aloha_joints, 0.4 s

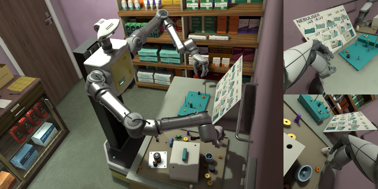R joints 71 41 -60 60 109 -64 -78, 796 -177 85, 27 4 -96, -11 99 1, 15, tips 15 29 134, 17 73 135, 7 47 80, -11 43 71. L joints 19 96 -45 130 56 -20 56, 524 353 108, 2 -37 -93, -97 21 -11, 32, tips 15 -27 134, 25 -74 136, 7 -75 135, -11 -43 71. Torso joints 665. Base. Camera 961 -970 1168, -46 61 -65, 87 46 -18
[0.338, 1.668, -0.787, 2.264, 0.969, -0.346, 0.976, 0.31, 0.015, -0.027, 0.134, 0.025, -0.074, 0.136, 0.007, -0.075, 0.135, -0.011, -0.043, 0.071, 1.231, 0.709, -1.039, 1.051, 1.904, -1.113, -1.363, 0.15, 0.015, 0.029, 0.134, 0.017, 0.073, 0.135, 0.007, 0.047, 0.080, -0.011, 0.043, 0.071, 0.665, 0.000, 0.000, 0.000]

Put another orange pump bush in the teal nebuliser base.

[0.337, 1.668, -0.787, 2.265, 0.969, -0.345, 0.976, 0.30, 0.015, -0.027, 0.134, 0.026, -0.075, 0.135, 0.007, -0.075, 0.135, -0.011, -0.043, 0.071, 1.202, 0.652, -1.022, 0.876, 1.876, -1.095, -1.409, 0.14, 0.015, 0.029, 0.134, 0.016, 0.073, 0.135, 0.007, 0.047, 0.080, -0.011, 0.044, 0.071, 0.665, 0.000, 0.000, 0.000]
